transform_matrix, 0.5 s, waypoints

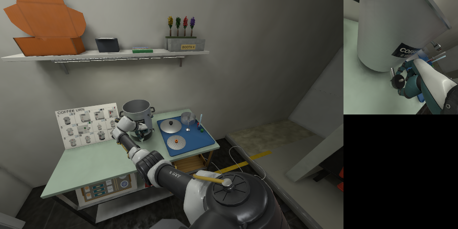R 632 -345 135, 0 0 -100, 29 -96 0, 16, tips 1 25 124, 28 69 125, 7 44 71, -10 40 64, -22 40 57. Base. Head -46 35. Camera 62 -67 747, 56 -59 -58, -72 -69 1
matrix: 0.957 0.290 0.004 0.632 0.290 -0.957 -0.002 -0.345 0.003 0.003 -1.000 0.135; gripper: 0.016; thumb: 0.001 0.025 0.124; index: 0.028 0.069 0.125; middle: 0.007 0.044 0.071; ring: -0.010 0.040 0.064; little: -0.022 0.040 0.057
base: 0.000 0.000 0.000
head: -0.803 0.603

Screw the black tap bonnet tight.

matrix: 0.958 0.288 0.004 0.632 0.288 -0.958 -0.001 -0.345 0.003 0.002 -1.000 0.135; gripper: 0.008; thumb: 0.017 0.021 0.124; index: 0.015 0.072 0.125; middle: 0.006 0.044 0.070; ring: -0.010 0.040 0.063
head: -0.802 0.604
